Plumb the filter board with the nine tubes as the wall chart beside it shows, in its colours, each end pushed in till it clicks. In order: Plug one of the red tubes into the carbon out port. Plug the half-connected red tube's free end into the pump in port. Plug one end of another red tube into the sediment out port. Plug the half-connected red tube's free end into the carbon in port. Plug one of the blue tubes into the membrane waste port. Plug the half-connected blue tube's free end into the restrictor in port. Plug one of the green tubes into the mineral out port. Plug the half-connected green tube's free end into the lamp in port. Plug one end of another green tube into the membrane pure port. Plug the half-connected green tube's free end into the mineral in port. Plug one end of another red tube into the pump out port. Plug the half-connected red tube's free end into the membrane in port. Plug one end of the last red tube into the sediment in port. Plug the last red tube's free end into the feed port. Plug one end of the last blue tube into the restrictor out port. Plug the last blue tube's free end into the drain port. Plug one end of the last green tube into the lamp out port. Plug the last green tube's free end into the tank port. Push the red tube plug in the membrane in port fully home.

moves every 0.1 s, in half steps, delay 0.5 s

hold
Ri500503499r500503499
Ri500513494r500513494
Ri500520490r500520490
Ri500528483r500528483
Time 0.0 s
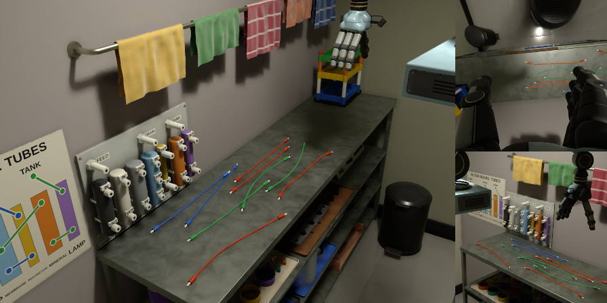C528 R612607632500600500431500427153t500408676i530590678m500590678r470590678e626441570

Ri500522485r500522485
Ri500512491r500512491
Ri500506495r500506495
Ri500503497r500503497
hold
R500508500t500504500m500497500
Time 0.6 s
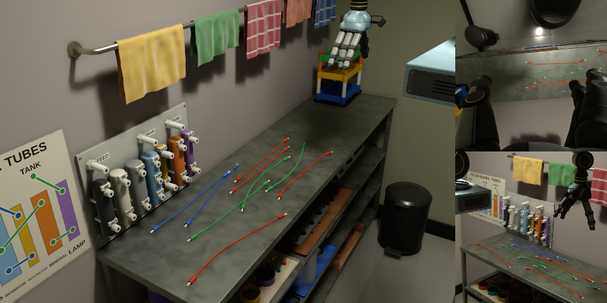C528 R612607632500600500431500427153t500407676i530621661m500590678r470621661e626441570

R500518500t500507500m500493500
R500518500t500510500m500490500
Rt500510500m500490500
Rt500510499m500490499
Rt500508499m500490499
Rt500507500m500490500
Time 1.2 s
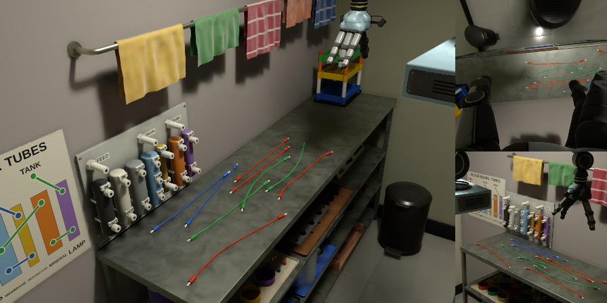C528 R612608632500600500431500427153t500410676i530621660m500588678r470621660e626442571

Rt500506500m500490500
Rt500507500m500489500
Rt500507500m500488500
Rt500508500m500488500
Rt500508499m500488500 B509500500
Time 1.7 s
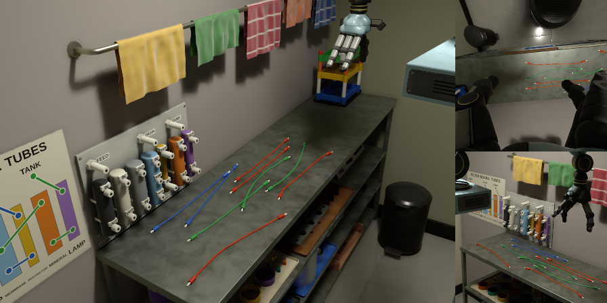C528 R612609632500600500431500427124t500424676i530621660m500571678r470621660e626442572

Rt500509499m500489497 B523500500
Rt500509500m500489492 B534500500
Rt500509500m500489487 B535500500
Rt500510500m500489485 B526500500
Rt500510500m500490490
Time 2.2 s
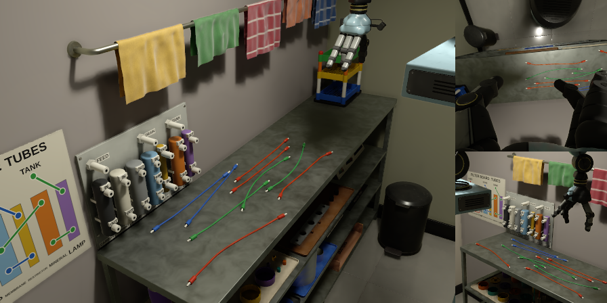C528 R612609632500600500431500427095t500435676i530621660m500553678r470621660e625442573

Rt500510495m500490495
Rt500510491m500490499
Rt500511486m500489500
Rt500510486m500495500
Rt500510490m500495500
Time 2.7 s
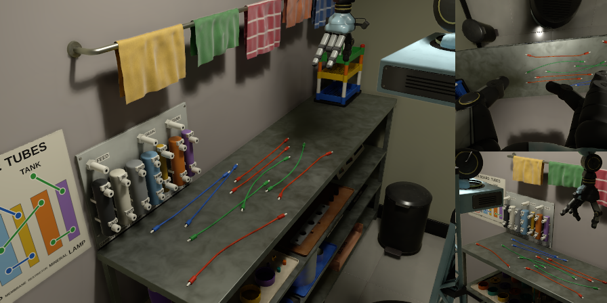C528 R601610643500600499431500427063t500448676i530621660m500534661r470621660e614442582

Rt500508495m500496499
Rt500507499m500496500
Rt500506501m500498500
Rt500506501
Rt500506500
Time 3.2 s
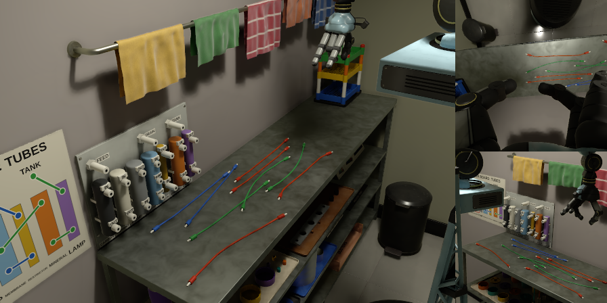C528 R601610642500600500431500427036t500464661i530621660m500523660r470621660e615442582

Rt500505500
Rt500505500
R500502500t500501499m500497499
R500508500t500501500m500499500e500508500
R500520500t500501499m500498499e500520500
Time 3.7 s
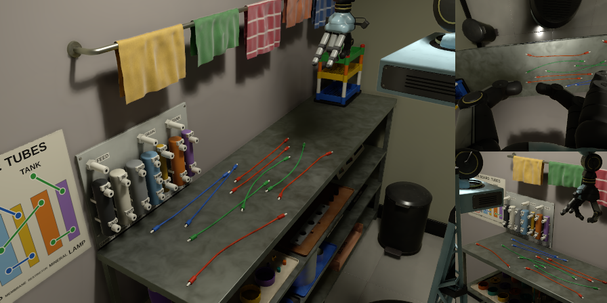C528 R601609642500600500431500427023t500473658i530621660m500519660r470621660e615442582

R500534500t500502500i500505496m500501500r500505496e500534500
R500544500e499542502
R500552500i500503497r500503497e498548506
R500548500e499544504
R500540500e500540500
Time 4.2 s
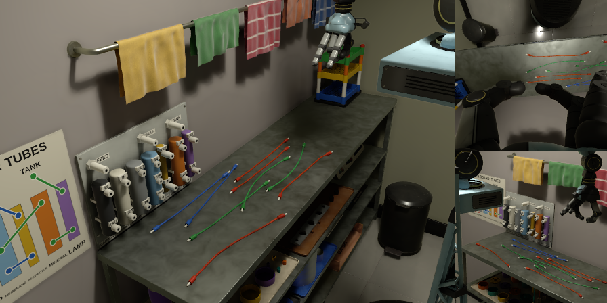C528 R601611642500600500431500427017t500477658i530621660m500517660r470621660e615444582

R500538500e501538498
R500540500e501540498
R500540500e501540498
R500538500e501540498
R500540500e500540500
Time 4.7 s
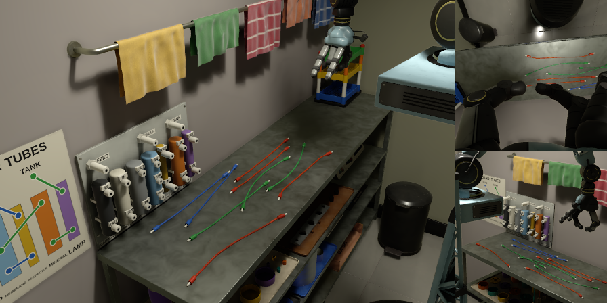C528 R601624642500600500431500427016t500479658i530625657m500518660r470625657e614456583

R500540500e500540500
R500540500e500540500
R500538500e501540498
R501538498e500540497
R500534500e501538496
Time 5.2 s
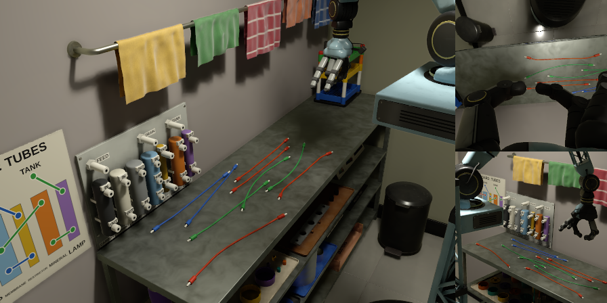C528 R601636642500600500431500427016t500479658i530625657m500518660r470625657e614468583

R500524500e502530491
R500510500
hold
hold
hold
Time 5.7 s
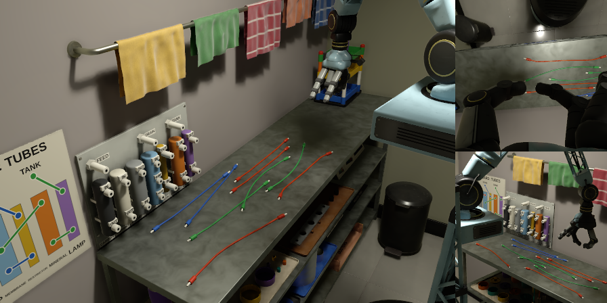C528 R601646642500600500431500427016t500479658i530625657m500518660r470625657e615478583

hold
hold
R497502498
R492506494498498499500
R483510487496498499500
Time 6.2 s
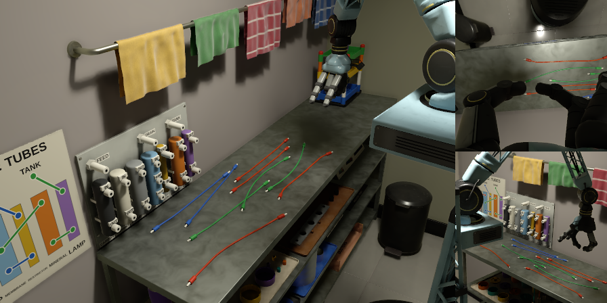C528 R601647642500600500431500427016t500479658i530625657m500518660r470625657e615480582

R470514480496496499500e492508507
R458518473494494498500e490510510
R451522465492494497500e483514512
R442524457491492495500e477518513
R435528447489490494500e473522515
R430530440488490493500e469524517
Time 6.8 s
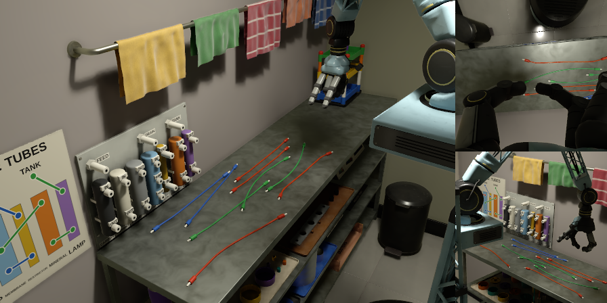C528 R599649640501600498432499426016t500479658i530625657m500518660r470625657e613481583

R426532432488488493500e467528517
R422532424488486493500e465530516
R420532420489486491500e462532516
R419530415492486491500e461534515
R419530409493486489500e459538514
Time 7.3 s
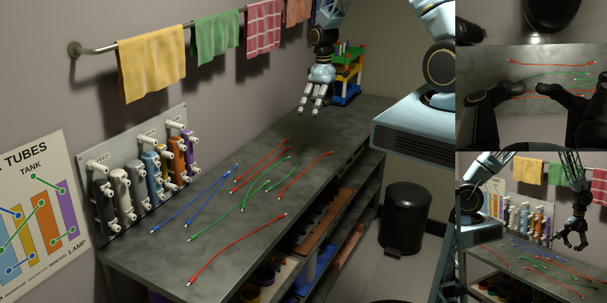C528 R583655628506599490438496422016t500479658i530625657m500518660r470625657e606486586

R418528406495486491500e457540513
R418526403496484492500e456540511
R419522399499484494500e454542510
R420518397501486496500e454542507
R419514399502488497500e454544504
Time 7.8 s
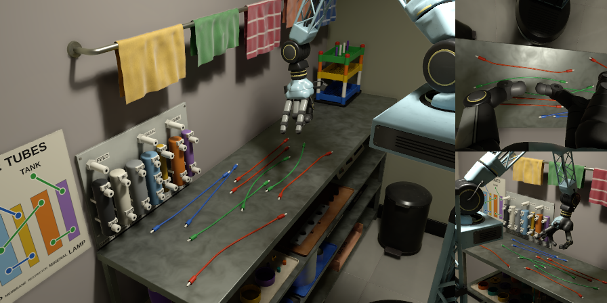C528 R560665604518597482449493414016t500479658i530625657m500518660r470625657e595496590

R419512399504488498500e454546504
R422508399506488502500e454544500
R423502400506490505500e457542500
R425498401507492508500e460544499
R426496402507494511500e461542495
